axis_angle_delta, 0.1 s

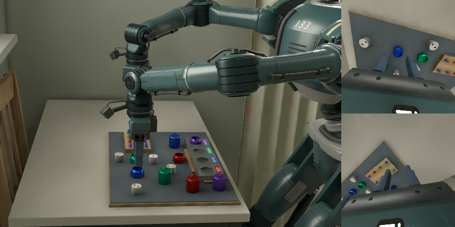R 518 -226 119, -1 0 -100, -43 -90 0, 40. L 530 86 64, 0 0 -100, 0 -100 0, 45. Base. Camera 625 1305 622, -13 -93 -33, -99 12 5

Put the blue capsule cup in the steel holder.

right position: 0.0 0.0 0.0
left position: 0.0 0.0 -0.9; rotation: 0.00 0.00 -1.00 0.5
base: 0.0 0.0 0.0
